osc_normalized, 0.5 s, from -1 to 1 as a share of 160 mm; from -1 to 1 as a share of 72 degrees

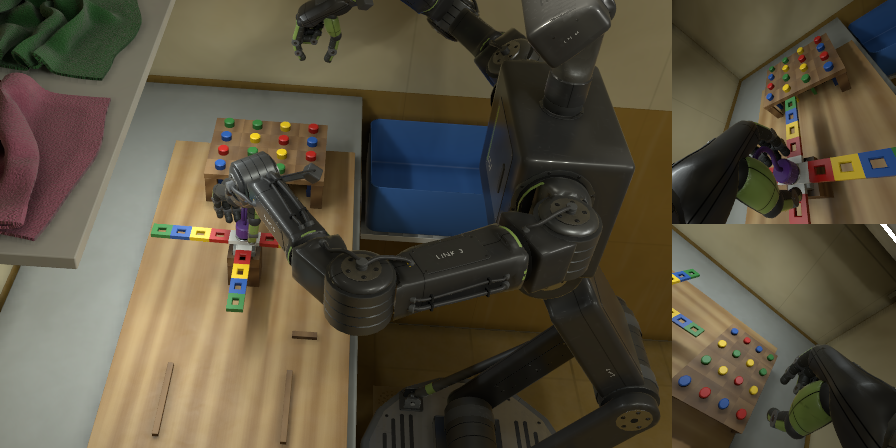R 420 -353 279, 0 0 -100, 100 0 0, 21, tips 15 21 125, 15 72 125, 6 43 74, -10 40 66, -21 39 59. L 516 7 141, 1 2 -100, -34 94 2, 44, tips 15 -17 124, 22 -75 125, 4 -77 125, -12 -75 121, -28 -77 109. Base. Camera 388 1103 1161, -2 -74 -67, -100 -3 6

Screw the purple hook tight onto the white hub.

[-0.002, -0.003, 0.000, 0.000, 0.000, 0.000, 0.56, 0.000, 0.000, 0.000, 0.000, 0.000, 0.000, 0.000, 0.000, 0.000, 0.000, 0.000, 0.000, 0.000, 0.000, 0.000, 0.008, -0.019, 0.004, -0.002, -0.008, 0.577, 0.12, 0.000, 0.000, 0.000, 0.000, 0.000, 0.000, 0.000, 0.000, 0.000, 0.000, 0.000, 0.000, 0.000, 0.000, 0.000, 0.000, 0.000, 0.000]
